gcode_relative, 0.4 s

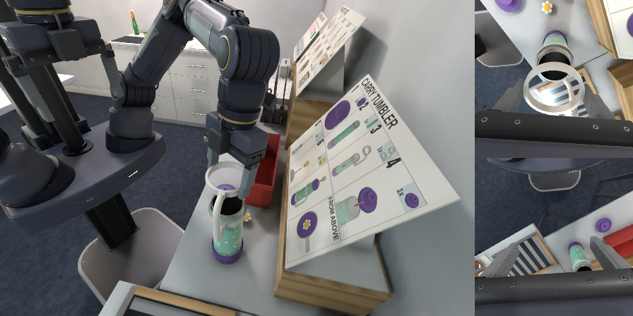R 317 -25 1211, 0 0 -100, 0 100 0, 110. L 556 80 1083, -3 -16 -99, 98 -19 0, 84. Base. Camera 744 -155 1388, -44 63 -64, 80 60 3

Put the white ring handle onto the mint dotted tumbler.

T2 G91 G1 X-0.3 Y0.9 Z-81.2 A0.0 B0.0 C0.0 S73.9
